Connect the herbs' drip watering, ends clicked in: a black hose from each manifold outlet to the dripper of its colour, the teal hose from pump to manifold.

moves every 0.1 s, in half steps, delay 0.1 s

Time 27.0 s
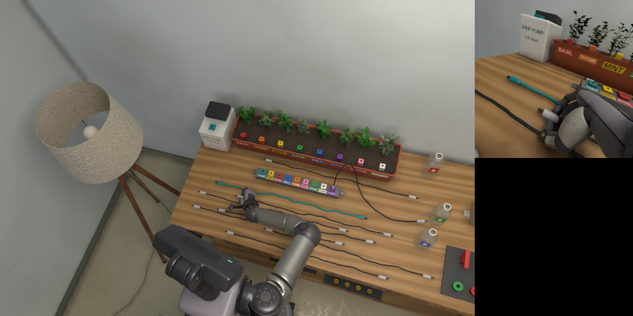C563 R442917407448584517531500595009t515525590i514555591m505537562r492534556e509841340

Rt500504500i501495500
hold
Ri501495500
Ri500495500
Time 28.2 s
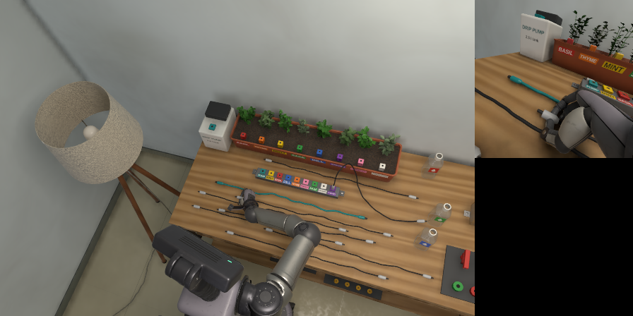C563 R442917406448584517531500595001t515528590i516547591m505537558r492534553e509841340

R513432502499498482500t501516492r500500498
R521422499496496470500
R528422497494494459500m500500498r500500498e491394524
R533426497493492453500e486396520
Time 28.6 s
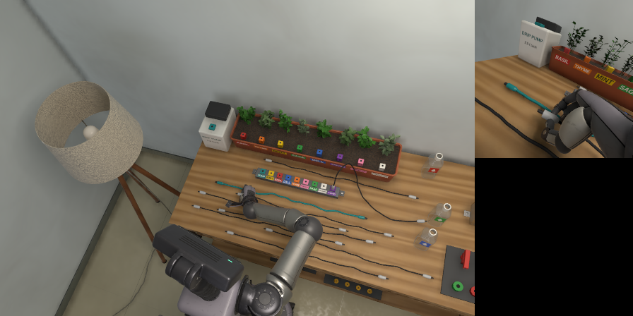C563 R445907407457589516530498595001t514528590i515547591m505537556r492534550e510831342

R536428497492492451500
R536430497492492451500m500501498r500501498
R536430497492492451500
R534430498492494451500
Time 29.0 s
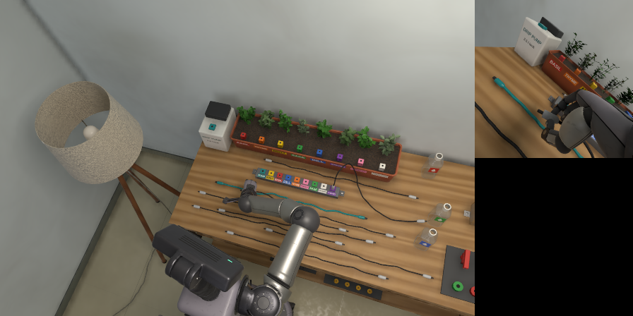C563 R452895406482598510525494597001t514528590i515547591m505537554r492534548e508815345

R534432498492494451500
R534432498493492453500r500501499e470432497
R534432498493492453500e473438493
R534432498493492453500e474444492
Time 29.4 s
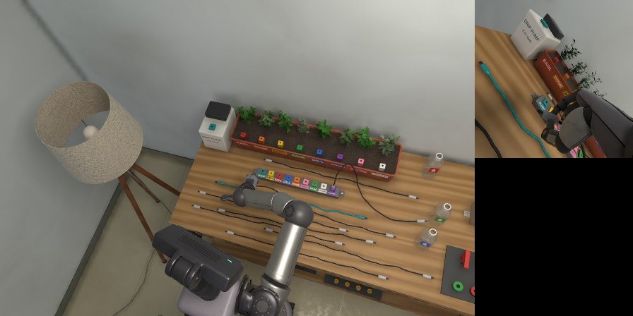C563 R458884406509599506519492598002t514528590i515547591m505538553r492535547e503801345

R536434497492494451500
R536436497492492451500
R541442499494492452500
R549450501494492452500
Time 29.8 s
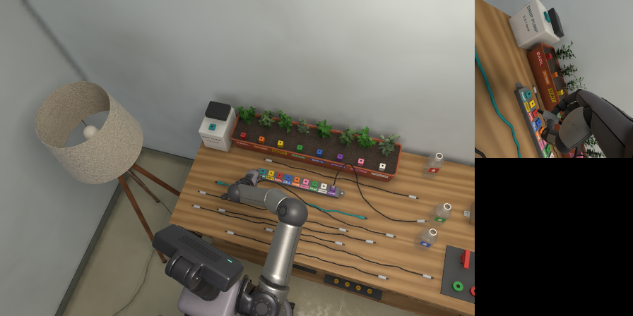C563 R466873406536593502512493599002t514528590i515547591m505538553r492536547e498792344

R565464503494494452500
R582480504493494453500
R598502509493494453500
R613524509493494457500
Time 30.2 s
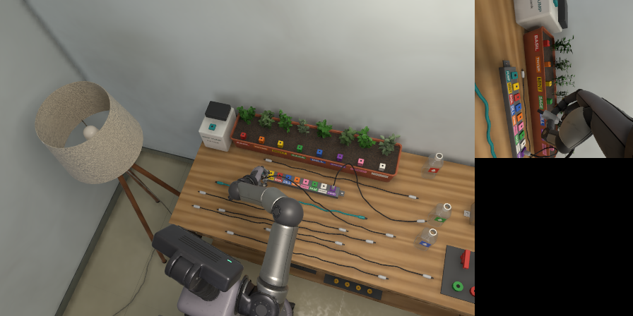C563 R478868406559581501506494600002t514528590i515547591m505538553r492536547e495786343

R619542512493494462500
R622556513495494468500e525540511
R622562513496494470500e528548511
R622566513497496472500
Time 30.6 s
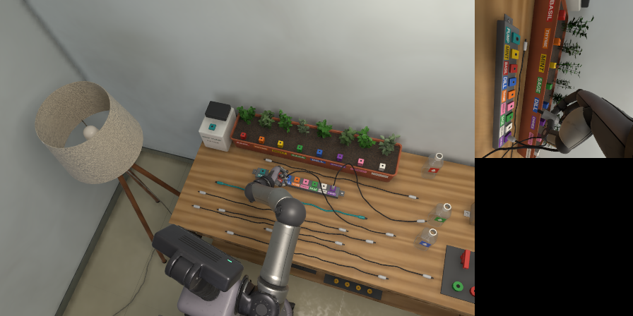C563 R498874408575566501502497600002t514528590i515547591m505538553r492536547e497789343

R620566514498496473500
R619566512496496474500
R609564511498496478500
R598564509498496480500
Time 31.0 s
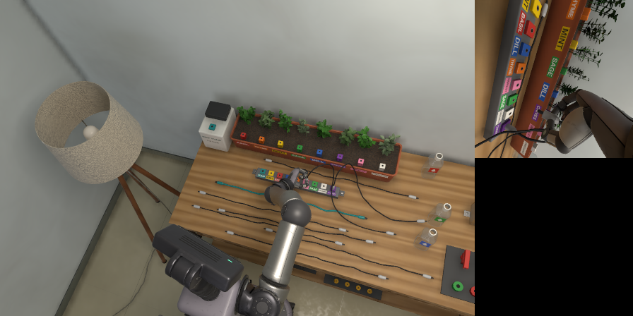C563 R519885410584554501500499600002t514528590i515547591m505538553r492536547e501799346

R581560507
R563556504
R542542503
R522524501
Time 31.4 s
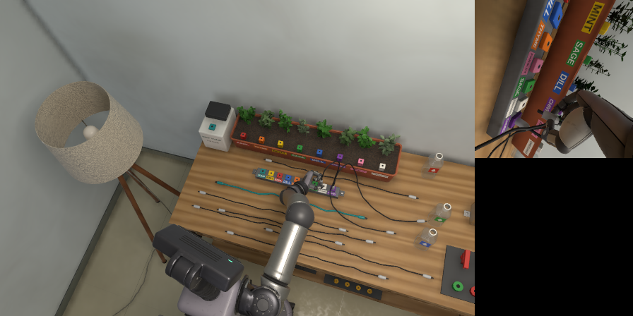C563 R532895412588548502498500600002t514528590i515547591m505538553r492536547e503809347

hold
hold
R499500498
hold
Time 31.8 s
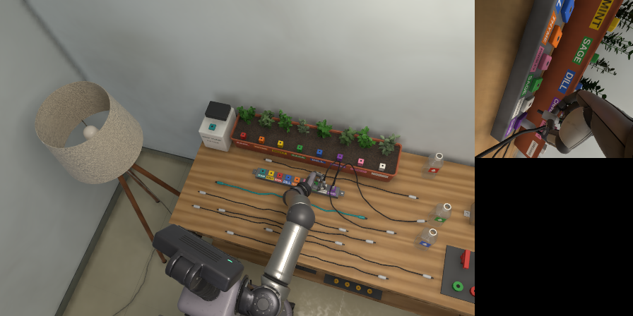C563 R535897412588548502498500600002t514528590i515547591m505538553r492536547e504812347

hold
hold
R498512501504500500500
R498526504507500500500
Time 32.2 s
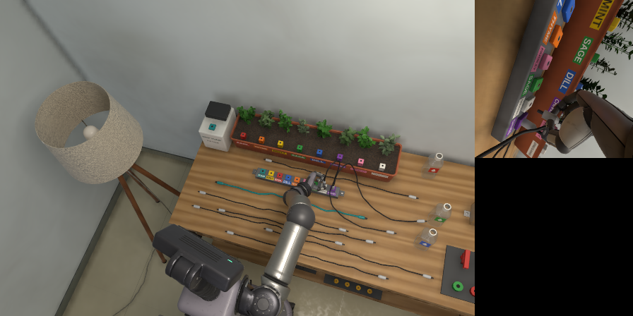C563 R535898412588548502498500600002t514528590i515547591m505538553r492536547e504812347

R498530504507500500500
R498524501
R497514499
R496510498
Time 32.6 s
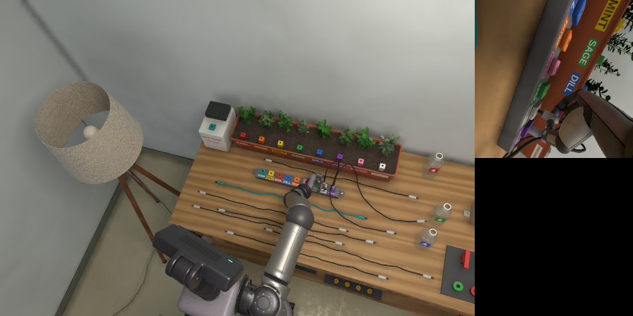C563 R535902412588548503498496600002t514528590i515547591m505538553r492536547e503817347

R499510498
R499510498
hold
Rt505515492r500501500
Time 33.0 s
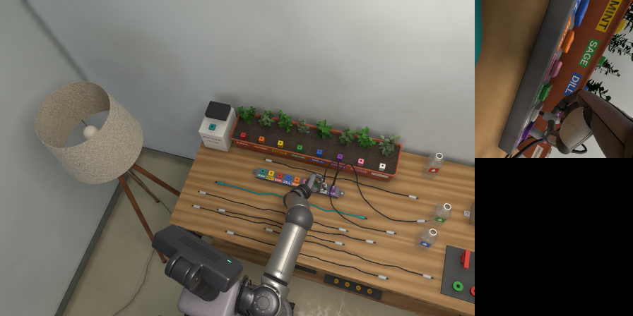C563 R535903413588548504498496600001t512529590i515547591m505538553r492536547e503818348

hold
hold
hold
R500512493t505518489i504483489e509508495
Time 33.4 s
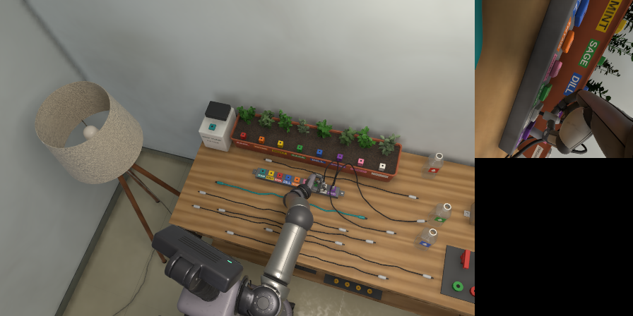C563 R535903413588548504498496600002t513528590i515547591m505538553r492537547e503818348

R501518490499500498500t506523485i505479484
R502522487t506524484
R502524487499500498500i505478483
R502526487
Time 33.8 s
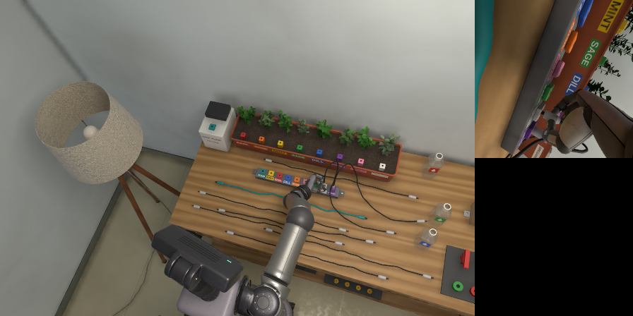C563 R535904412588547504498495600001t513529589i515548591m505538553r492537547e504819347

R502530487497500499500
R502534487
R502536487
R502538487
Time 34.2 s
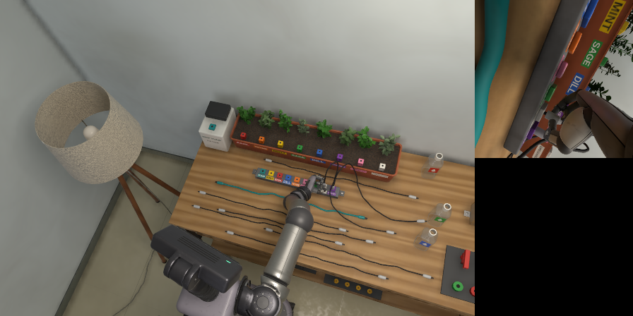C563 R535905412589546505498494600000t511530589i515549591m505538553r492537547e504821347

R502540487
hold
R502532487t508521487
hold
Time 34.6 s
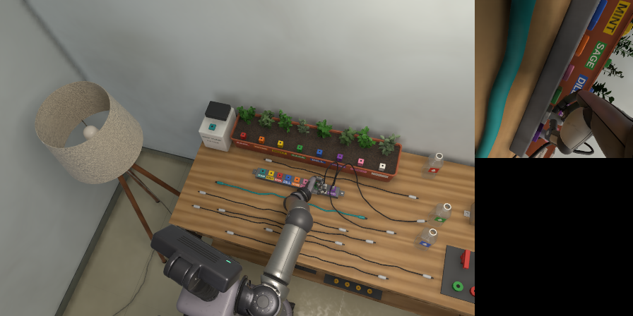C563 R535907412589546504498494600000t510531588i515549591m505538553r492537547e503823347

hold
R499514491t504511494i503486492
R499506494t501500500i500499500
R498498497t500498500i500501500
R495490499t500497500i500501500
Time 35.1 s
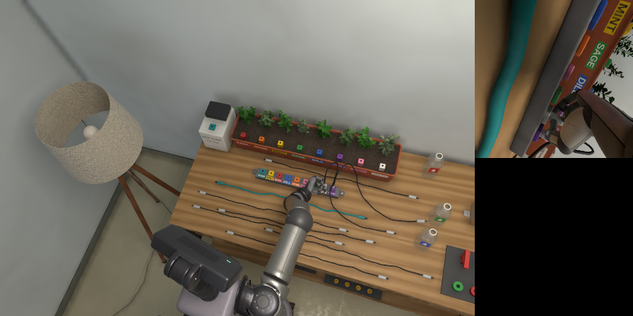C563 R535907411588546504498495600001t510531588i515550592m505538553r492537547e503823347

R477476500t500496500i500502499
R452460498t500492502i499506499m500499502r500499502
R424450497501502509500t502492502i499508499m500500505r500499504
R405450497501502518500t503494502i499505500m500500505r500499504
